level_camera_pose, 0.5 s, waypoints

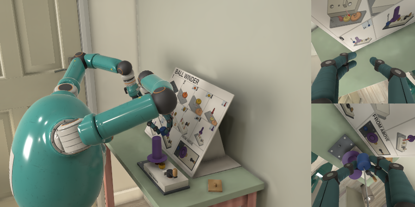R 12 642 1473, 26 96 -8, 93 -27 -24, 21, tips 0 -20 145, 12 21 147, -12 16 146. L -96 653 1782, 28 95 14, -10 17 -98, 31, tips 0 25 146, 12 -23 147, -12 -23 147. Base. Camera 1722, -1 33 94, 100 3 0
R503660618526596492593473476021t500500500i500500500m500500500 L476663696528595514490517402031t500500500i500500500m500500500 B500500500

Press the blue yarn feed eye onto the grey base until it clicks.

R495675624527596488592479534006t500522491i500479492m500484493 L476663696528595514491517402030t500499500m500499500
